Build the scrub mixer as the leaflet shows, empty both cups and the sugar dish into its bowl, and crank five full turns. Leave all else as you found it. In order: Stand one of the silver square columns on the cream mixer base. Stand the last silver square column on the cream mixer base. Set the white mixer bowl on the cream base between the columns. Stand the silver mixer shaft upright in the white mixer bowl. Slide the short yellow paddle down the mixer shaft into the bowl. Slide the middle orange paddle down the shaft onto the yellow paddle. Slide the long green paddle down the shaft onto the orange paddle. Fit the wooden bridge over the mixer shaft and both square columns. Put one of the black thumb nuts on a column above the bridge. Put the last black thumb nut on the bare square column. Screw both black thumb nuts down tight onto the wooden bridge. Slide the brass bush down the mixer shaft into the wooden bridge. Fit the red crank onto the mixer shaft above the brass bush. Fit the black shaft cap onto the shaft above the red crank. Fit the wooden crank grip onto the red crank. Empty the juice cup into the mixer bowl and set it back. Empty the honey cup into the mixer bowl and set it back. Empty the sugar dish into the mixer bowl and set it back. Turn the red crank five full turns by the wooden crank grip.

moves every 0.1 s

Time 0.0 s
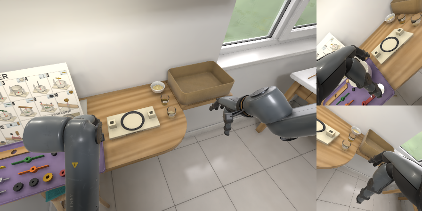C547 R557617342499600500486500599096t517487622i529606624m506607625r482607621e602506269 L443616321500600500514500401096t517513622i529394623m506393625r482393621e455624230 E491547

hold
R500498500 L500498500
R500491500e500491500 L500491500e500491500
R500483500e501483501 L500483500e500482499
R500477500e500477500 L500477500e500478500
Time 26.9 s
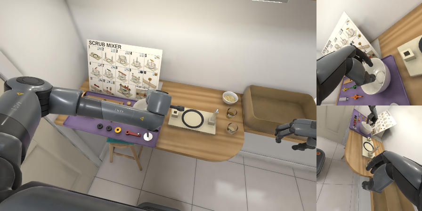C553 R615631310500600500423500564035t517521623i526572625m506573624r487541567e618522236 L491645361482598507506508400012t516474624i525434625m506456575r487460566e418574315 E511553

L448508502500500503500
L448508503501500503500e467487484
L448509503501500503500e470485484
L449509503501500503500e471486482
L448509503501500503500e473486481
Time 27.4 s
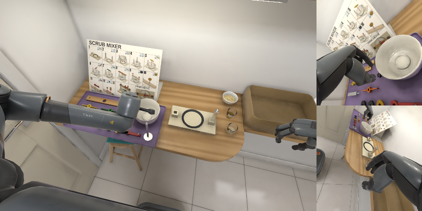C553 R615631310500600500423500564035t517521623i526572625m506573624r487541567e618522236 L463650363477597509505510401012t516474624i525434625m506456575r487460566e400567306 E511553

L449508503501500503500
L449508502500500503500
L448508503500500503500
L448508503501500502500
L449508503501500502500e485486483
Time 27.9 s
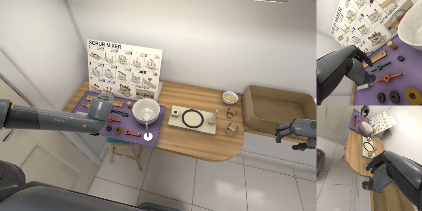C553 R615631310500600500423500564035t517521623i526572625m506573624r487541567e618522236 L437654365472596510504511401012t516474624i525434625m506456575r487460566e388560295 E511553

L449508503501500503500e488487485
L449508504501500503500e490490486
L449509502501500503500e491490487
L461510502501500502500e495496492
L479511501
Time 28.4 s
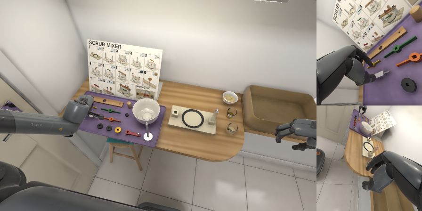C553 R615631310500600500423500564035t517521623i526572625m506573624r487541567e619522236 L410659367468594512503513401012t516474624i525434625m506456575r487460566e383555288 E511553

L492509500
hold
hold
hold
L502508500
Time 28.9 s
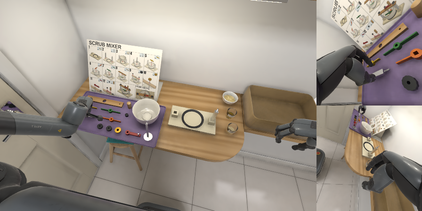C553 R615631310500600500423500564035t517521623i526572625m506573624r487541567e618522236 L409661367468594512503513401012t516474624i525434625m506456575r487460566e383556288 E511553

L504516500500501501500
L503519500
L502517500
L501513500
L500509500
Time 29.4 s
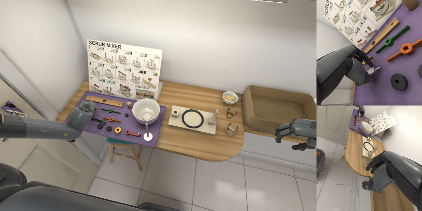C553 R615631310500600500423500564035t517521623i526572625m506573624r487541567e618522236 L410670367467594512502513401012t516474624i525434625m506456575r487460566e385563290 E511553

L500505499
hold
Lt501497500i500501500
Lt501495500i500504500
hold
Lt501495500i500504500
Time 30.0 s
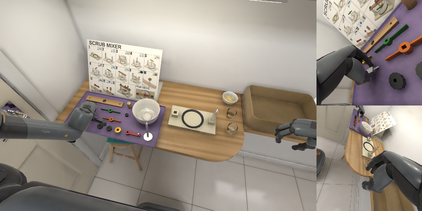C553 R615631310500600500423500564035t517521623i526572625m506573624r487541567e618522236 L410671367467594512503513401007t517470624i525437625m506456575r487460566e385564290 E511553

Lt500496500i499504500
Lt500496500
Lt501499500i500501500
Lt501496499i500503499m500500498r500500498
L500499501m500500497r500500497
L500493501t501494499i500505499
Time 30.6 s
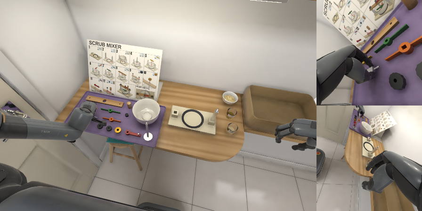C553 R615631310500600500423500564035t517521623i526572625m506573624r487541567e618522236 L410671367467594512502513401003t517467624i525439625m506456573r487459564e385564290 E511553

L500485501t501495499m500500497r500500497
L499475500m500500497
L500468499r500499498
L500466499
L500467500
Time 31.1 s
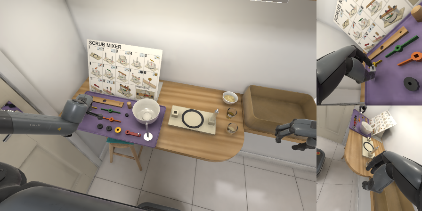C553 R615631310500600500423500564035t517521623i526572625m506573624r487541567e618522236 L410655367467594512502514401003t517467624i525439625m506456569r487459561e382555287 E511553

L500473501
L500481500
L500490500
Lm500500499
hold
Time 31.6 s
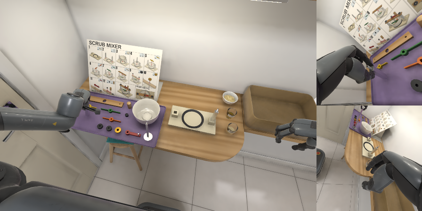C553 R615631310500600500423500564035t517521623i526572625m506573624r487541567e618522236 L410648367467594512502513401003t517467624i525439625m506456569r487459561e380549284 E511553

hold
Lt501491498i499509497
L502499500t502486495i499514494m500500498r500500498
L510495500500499499500t502484495i499516494m500500497e503496504
L522491500499499497500t503484495i499516494r500499497
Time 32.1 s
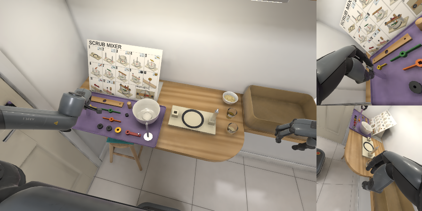C553 R615631310500600500423500564035t517521623i526572625m506573624r487541567e619522236 L412648367467594512503513401001t515466623i525440625m506456567r487459560e381548285 E511553

L536487501498500496500t504484495m500500497
L546483501498500495500m500499498r500499498
L550481502498500495500
L551481502498500495500
L551481501498500495500
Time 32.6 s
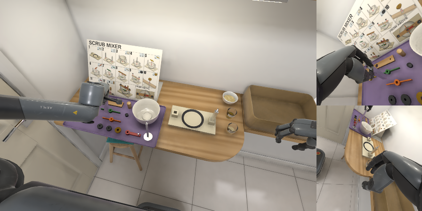C553 R615631310500600500423500564035t517521623i526572625m506573624r487541567e618522236 L439638367477597508504509400001t515465623i525440625m506455564r486457557e384550291 E511553

L550482501498500494500e514503521
L550483502498500494500
L551484502498500495500
L552487501497500495500
L552490501497500494500
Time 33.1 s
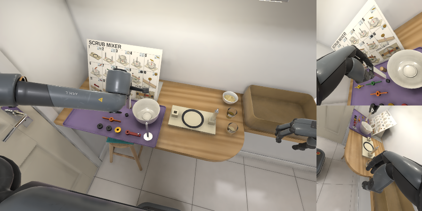C553 R615630310500600500423500564035t517521623i526572625m506573624r487541567e618522236 L467630368487599503505504400001t515465623i525440625m506455564r486457557e394554303 E511553

L553494502498500494500e529511525
L553497502499500494500e531511524
L553499502498500494500t506484495m500500499r500500499e533512522
L553502501498500494500e534515519
L552507501498500494500e537516517
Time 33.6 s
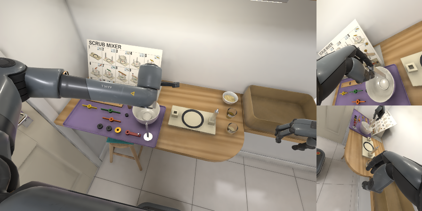C553 R615631310500600500423500564035t517521623i526572625m506573624r487541567e618522236 L497630368498600499505499400002t516466624i525440625m506455563r486457556e411561316 E511553

L551513501498500494500e538518514
L549517501499500494500e538518511
L544520501499500495500
L527519501
L511515500500500498500
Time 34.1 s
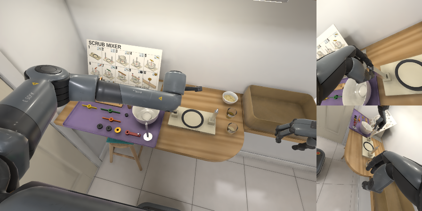C553 R615631309500600500423500564035t517521623i526572625m506573624r487541567e618522236 L518639368506600496505495400002t516466624i525440625m506455563r486457556e430570320 E511553

L501508500
L498503499t504488497i499511496
Lt503492498i499507498
Lm500500501r500500501
L501499500t503491497i499509497
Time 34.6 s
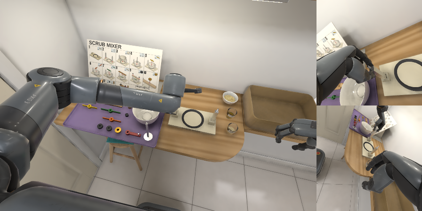C553 R615631310500600500423500564035t517521623i526572625m506573624r487541567e618522236 L518641368507600496505495400002t517466624i525440625m506455563r486457556e430571320 E511553

L501499500501500501500t503489497i499511496
L501499499502500501500t503488496i499512495
L502499498503499502500t503486496i499514495
L502499497503498502500t504485495i499515494
L502501498502498502500t504483495i499516494r500500499
